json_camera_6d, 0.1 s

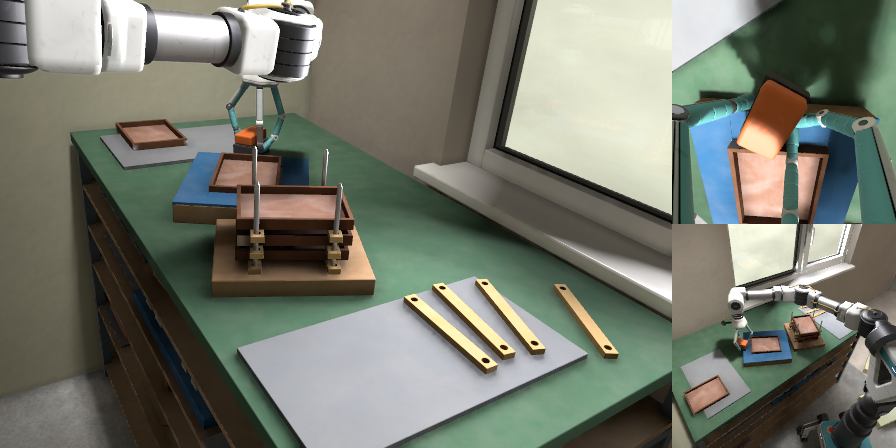R -182 -172 1293, -12 91 40, 90 27 -34, 35, tips 0 -42 199, 5 14 194, -4 14 194. Base. Camera 1290, 8 -89 -44
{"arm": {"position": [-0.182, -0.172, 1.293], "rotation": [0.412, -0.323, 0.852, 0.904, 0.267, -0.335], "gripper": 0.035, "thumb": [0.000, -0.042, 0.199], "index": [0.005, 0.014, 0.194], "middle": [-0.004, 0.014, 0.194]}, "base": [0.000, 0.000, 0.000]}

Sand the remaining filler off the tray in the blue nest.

{"arm": {"position": [-0.186, -0.172, 1.292], "rotation": [0.399, -0.330, 0.855, 0.909, 0.267, -0.321], "gripper": 0.020, "thumb": [0.000, -0.009, 0.191], "index": [-0.009, -0.004, 0.185], "middle": [0.004, -0.009, 0.186]}, "base": [0.000, 0.000, 0.000]}
